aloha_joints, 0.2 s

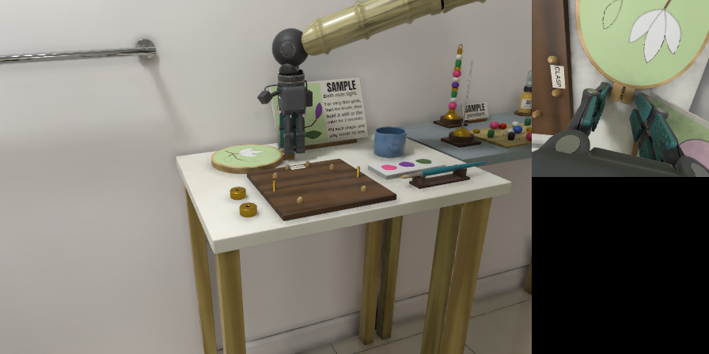R joints 103 40 59 77 106 71 -20, 890 -321 37, 0 0 -100, 79 -62 0, 46. Torso joints 591. Base. Camera 234 450 351, 65 -66 -37, -72 -69 -3
[1.806, 0.694, 1.023, 1.347, 1.844, 1.238, -0.348, 0.41, 0.591, 0.000, 0.000, 0.000]

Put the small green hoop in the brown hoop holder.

[1.795, 0.693, 1.019, 1.347, 1.838, 1.222, -0.346, 0.41, 0.591, 0.000, 0.000, 0.000]
